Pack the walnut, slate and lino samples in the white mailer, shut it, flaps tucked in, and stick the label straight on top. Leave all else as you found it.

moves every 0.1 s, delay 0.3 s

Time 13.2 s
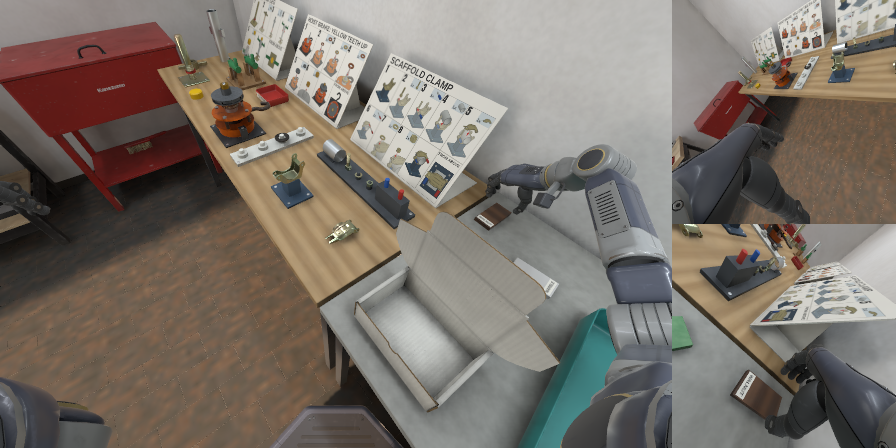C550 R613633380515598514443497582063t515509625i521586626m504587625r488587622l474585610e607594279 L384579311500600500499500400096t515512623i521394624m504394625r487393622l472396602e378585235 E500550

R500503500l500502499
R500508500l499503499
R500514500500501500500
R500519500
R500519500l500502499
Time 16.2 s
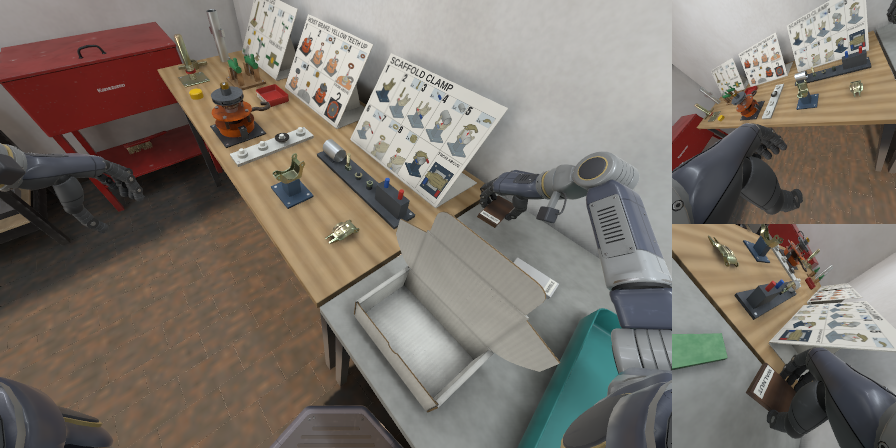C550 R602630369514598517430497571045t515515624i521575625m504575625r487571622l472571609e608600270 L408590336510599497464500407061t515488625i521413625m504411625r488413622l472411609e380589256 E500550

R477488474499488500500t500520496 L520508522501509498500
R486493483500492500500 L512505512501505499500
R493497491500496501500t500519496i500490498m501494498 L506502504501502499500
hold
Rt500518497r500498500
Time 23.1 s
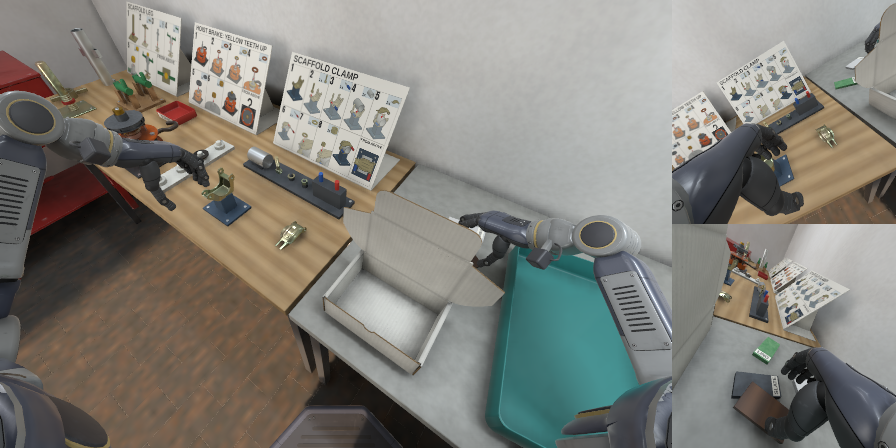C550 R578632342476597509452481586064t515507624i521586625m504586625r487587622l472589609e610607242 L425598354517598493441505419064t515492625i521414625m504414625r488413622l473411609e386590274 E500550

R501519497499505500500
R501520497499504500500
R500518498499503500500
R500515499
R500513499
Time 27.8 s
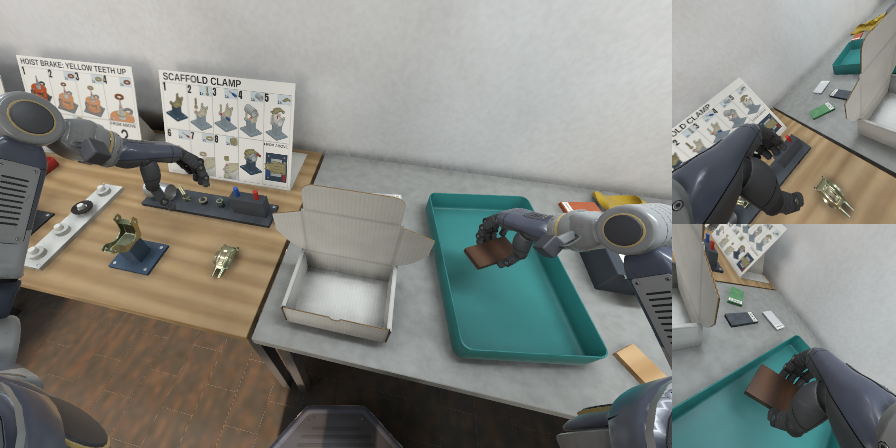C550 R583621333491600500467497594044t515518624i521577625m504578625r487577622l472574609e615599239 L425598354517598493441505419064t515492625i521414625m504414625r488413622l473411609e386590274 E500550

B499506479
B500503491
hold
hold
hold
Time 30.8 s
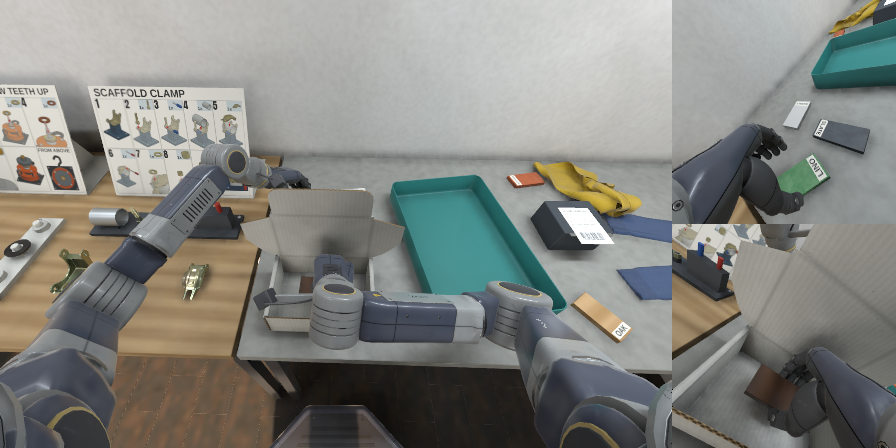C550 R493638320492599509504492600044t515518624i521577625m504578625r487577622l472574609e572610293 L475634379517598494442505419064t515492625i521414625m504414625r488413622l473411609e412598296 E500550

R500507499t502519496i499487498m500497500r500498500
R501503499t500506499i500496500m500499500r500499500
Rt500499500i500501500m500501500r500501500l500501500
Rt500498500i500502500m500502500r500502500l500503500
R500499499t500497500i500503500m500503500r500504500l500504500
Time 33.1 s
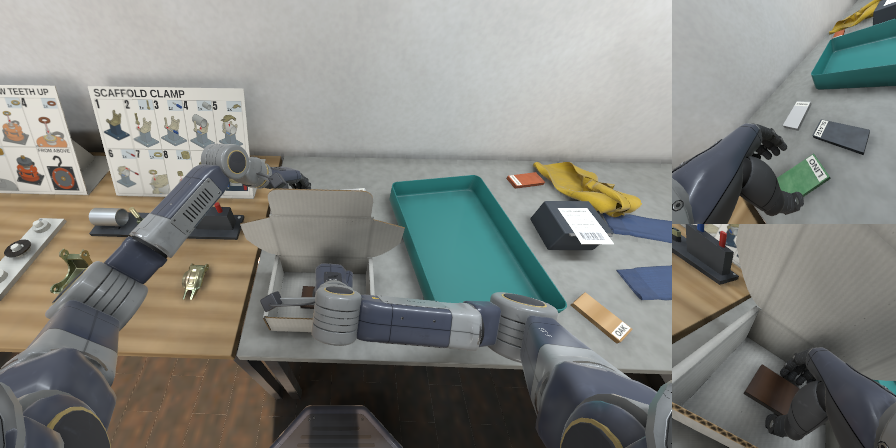C550 R493647320491600504504497600058t515510624i521583626m504583625r487584622l473586609e574612290 L476634379517598494442505419064t515492625i521414625m504414625r488413622l473411609e412598296 E500550

R501458496509497499500e494486516 L501522501
R501455494508494499500t500497500i500503500m500503500r500503500l500502500e496484516 L501517500
R501451492505487499500e501481516 L500513499
R501448489502480499500t500498500l500502500e506478516 L500508499t500497500i500504500m500504500r500504500l500505500
R501446486501476499500e508476515 L501504499t500489500i500512500m500512500r500512500l500513500
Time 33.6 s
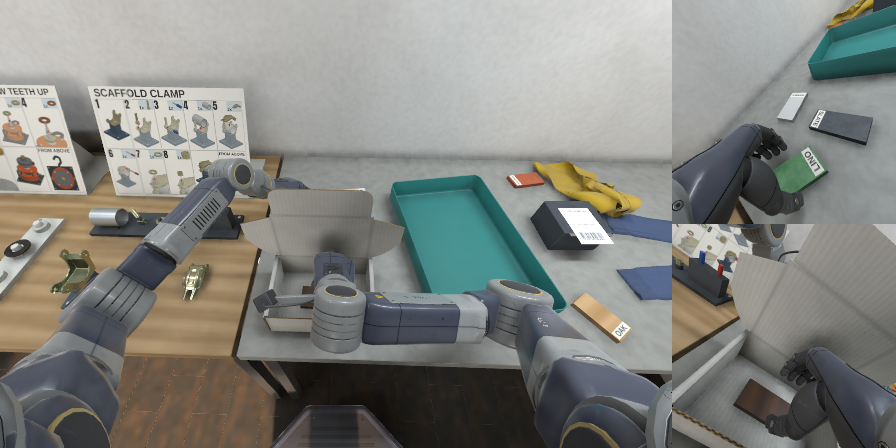C550 R494632320492599515502485599058t515510624i521583626m504583625r487584622l473586609e572608295 L476644380517598493441504419064t515492625i521414625m504414625r488413622l473411609e415602295 E500550

R501446486500474498500e508474515 Li500512500m500512500r500512500
R501449492499473498500e510474512 Li500505500m500505500r500505500l500505500
R502452499499473498500e513476509 L500503499t500500499i500501500r500506500l500504500
R505456508499473497500 Lt500490499i500506499m500502499
R507461516498473496500 Lt501479497i500512498m500506499
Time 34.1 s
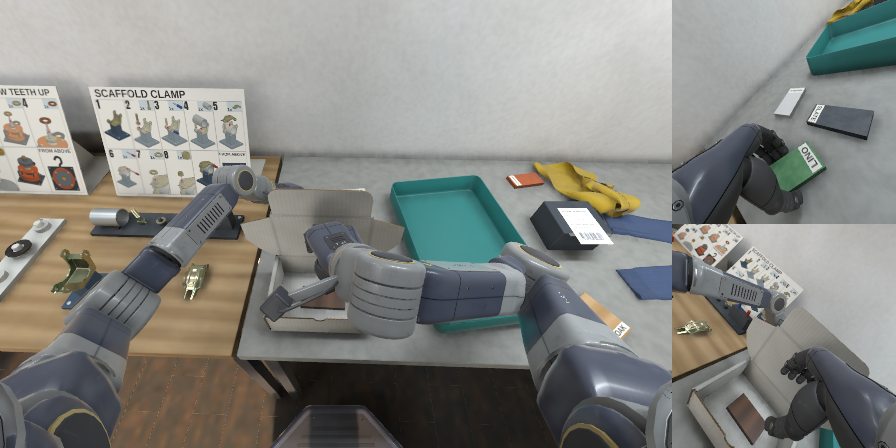C550 R494606315488598517470480593063t515507624i521586626m504586625r487587622l473589609e574596304 L476648381517598493441504419054t515490625i521421625m504422626r488421622l473421609e416603295 E500550

R509466527498474496500 Lt502470494i500515497m500508498
R511471536498474496500 Lr500504499
R512479543498474496500 Lt502468493i499518496m500509498r500505499l500504500
R512488546498476496500 L501501499t501469493
R510499543499479496500 L501498499t501471494i499517497
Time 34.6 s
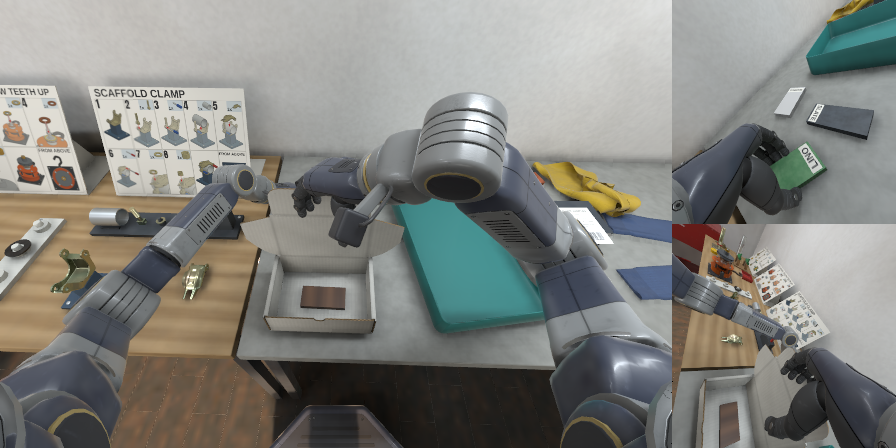C550 R497579321488599507423487562064t515507624i521586626m504586625r487587622l473589609e581583308 L476648380516598493441504419045t516486624i521426625m504427625r488428622l473427609e416603295 E500550

R508510538500482497500 L501492499t501473494i500515497m500507498
R507522533500486497500 L500482498t500476495i500513497l500501500
R505532528501489498500 L499473498t500479497i500512498m501506499r501503499
R503542523501492499500e497514496 L496468499t499481497i500511498m501505499
R502549521501495499500e498517494 L492466499t499482497i500510498
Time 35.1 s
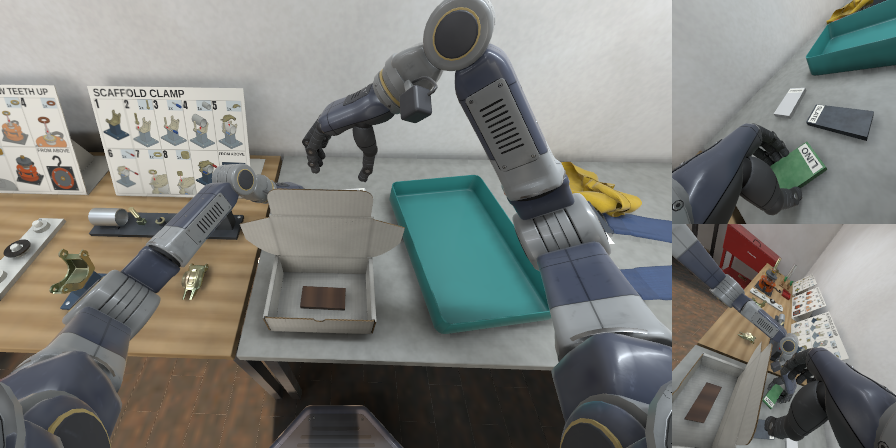C550 R503575344494600499403494524064t515507624i521586626m504586625r487587622l473589609e579577310 L476647380517598493441504419044t516486624i521426626m504427625r487429622l472430609e416603294 E500550

R502553520501496499500e496519494 L487466499t499483498r500502500
R501554519501496499500 L485470500i500509498
R501553519501496499500 L488478500t500483498
R502552519501495500500 L492486499t501481498r500503499
R502550519501495500500 L497493499t501480497i499509498e497493502
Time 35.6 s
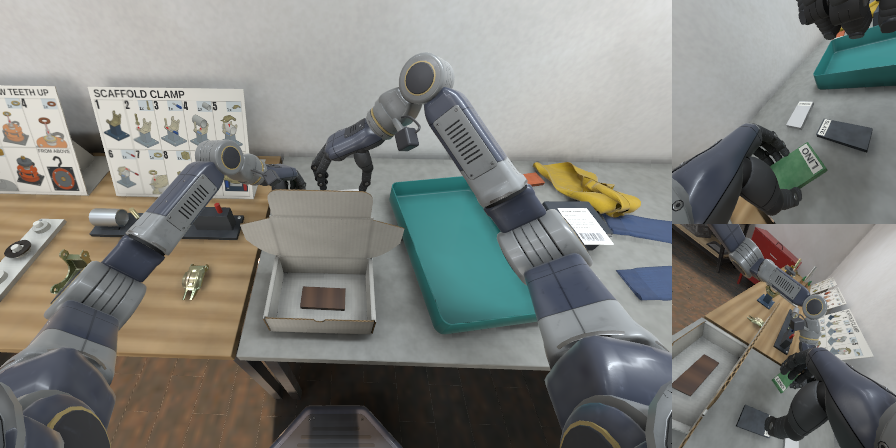C550 R505600358497600499401497510064t515507624i521586626m504586625r487587622l473589609e576586308 L472630380517598494442505419045t515487624i521426625m504427625r488428622l472431609e411597296 E500550

R501546517501496499500 L500497499
R501533512 Li500510499
R501520506501499500500 Li500511498
R501509502501499500500 Lt500479496
Lt500480497
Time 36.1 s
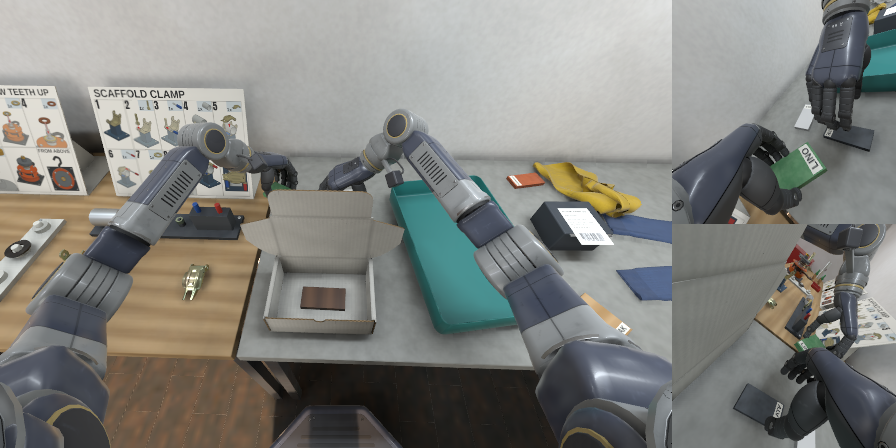C550 R505629369498600499400498501064t515507624i521586626m504586625r487587622l473589609e569592307 L468624380517598493441505419045t515487625i521426625m504427625r488429622l472431609e409594296 E500550

Lt500481497i500510498
hold
R500500499
R500505499 L498499496t501482497
R501511498 L494498493500499501500
R501518497 L488496488500498501500
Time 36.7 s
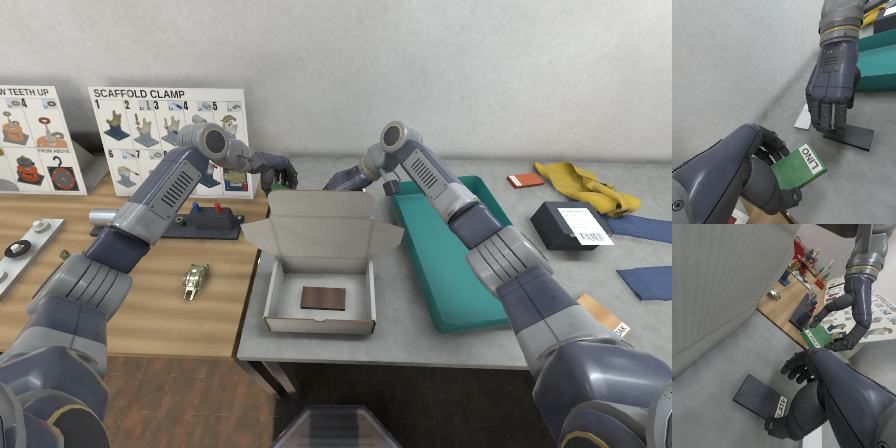C550 R506634371499600500400499500064t515507624i521586626m504586625r487587622l473589609e567593307 L468624380517598493441505419045t515487624i521426626m504427625r488428622l472431609e409594296 E500550

R501523497 L483494483500497500500
R501522497e499505498 L477492478500496500500t500480497
R501517498 L473492474500496501500
R501512499 L473492473500495501500
R500509499t500505500i500497500m500496500r500496500l500498500 L473491473500495500500
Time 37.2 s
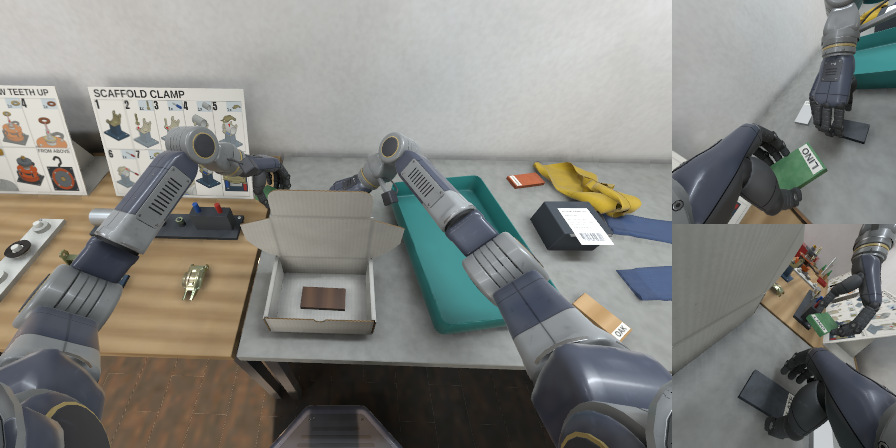C550 R506642371499600500400499500064t515507624i521586626m504586625r487587622l473589609e566596305 L463622375516598494444504417045t515487624i521426626m504427625r488429622l472431609e405596292 E500550

Rt500512500i500489500m500488500r500488500l500490500 L473491472499494500500e485504473
Rt500512500m500488500r500488500l500490500 L474492471499493500500e486504473
Rt500503500i500500499m500499500r500495500l500495499 L475492470500492501500
Rt501510499i500499499m500502499 L476492470500491501500
Rt502521497i500493499m500498499 L477492469499491500500
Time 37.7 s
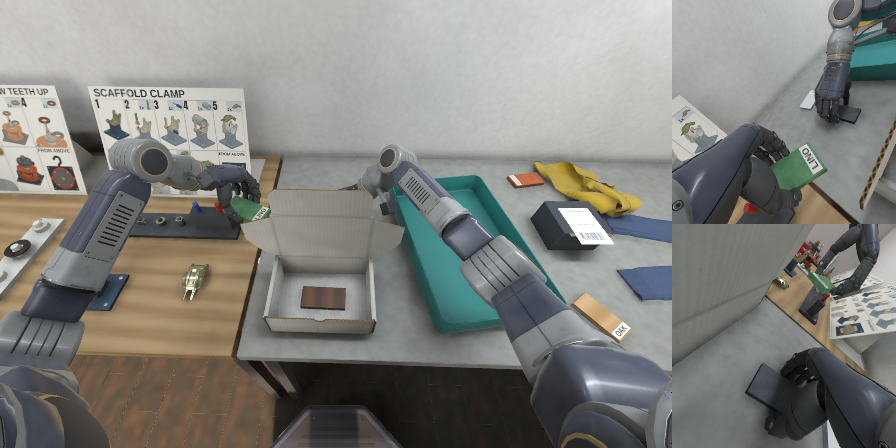C550 R506648371499600500400499500056t515510624i521582626m504581625r487582622l473584610e566597305 L448618361516599496453504412045t515487624i521426626m504427625r488428622l472431609e395600277 E500550

Rt502529494i499487499m500494499r500498499 L477492468499490499500
Rt502525494r501496499 L478492468500488500500
Rt502529492i499482497m500489498r501494499l500494500 L478492468500488500500e500507468
R500501498 L479492467500488499500e501506468
L479493467499488499500
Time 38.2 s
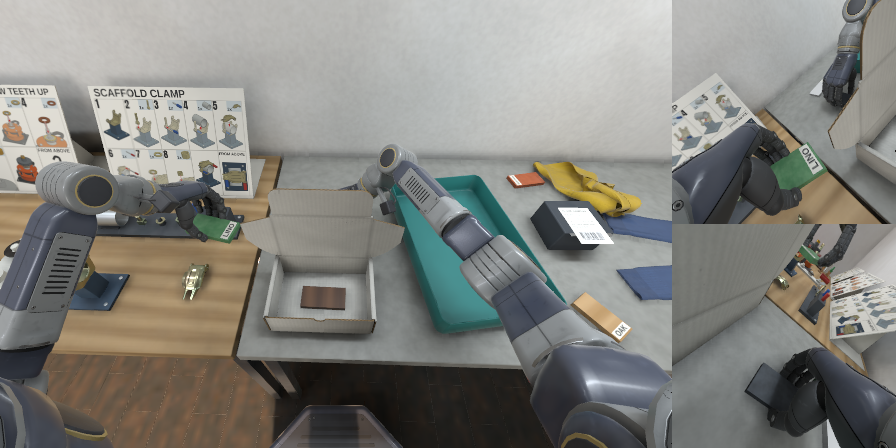C550 R506648371499600500400499500045t515518624i521578625m504578625r487578622l473579609e566597306 L434613345517599499469504405045t515487624i521426626m504427625r488428622l472431609e392605260 E500550

R501497498t501529492 L479493467499488500500
R501491498t501528493i500484497 L481493470500488500500
R501480499t500526493i500485497m501491498 L489496481500493500500
R502471501501502501500t500524494i500486497m501492498r500496499 L497498493
R507464504500506501500t500523495i500487498
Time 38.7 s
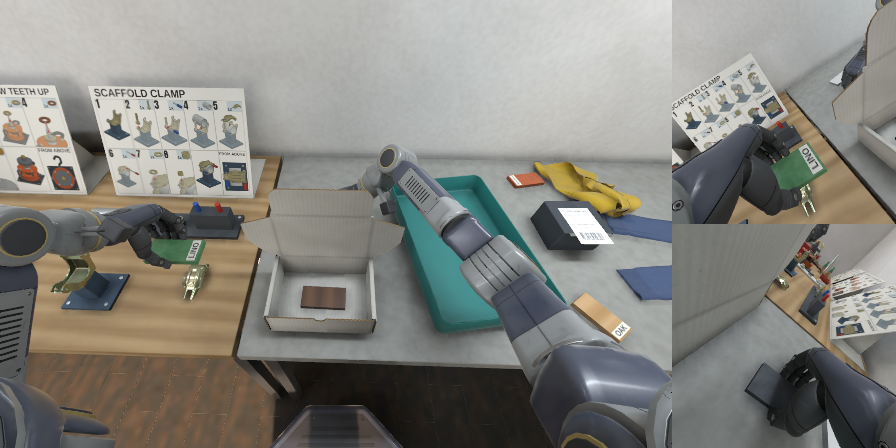C550 R506648371499600500400499500044t516518624i520577625m504577625r488576622l473573609e566597306 L421610327518598503493505400045t515487624i521426626m504427625r488428622l472431609e394610242 E500550

R512460507500509500500t500522495i500488498m500493499r500497500
R518457511500514500500t499522495 Lt501481497i499510498m500506498
R523455514500519500500t499521495e518483503
R524456515500520500500
R522460514500518500500t500522495r500496499 Lt501479497
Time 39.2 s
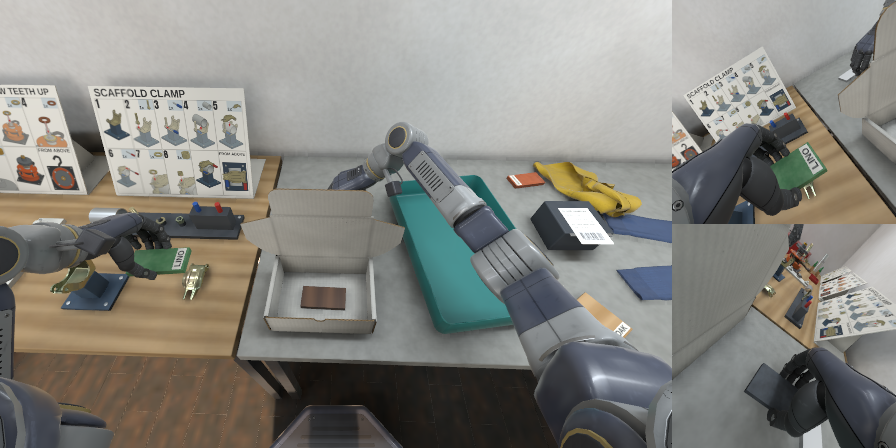C550 R509632373498600500400498508044t516517624i521577625m504577625r487576622l473573609e570593306 L418609322518598504499505400045t515487624i521426626m504427625r488428622l472431609e396612237 E500550

R517470511500513500500t500523495i500487498 Li500511498
R510481506500508500500t500524495m500492498
R505491502500504500500
hold
hold
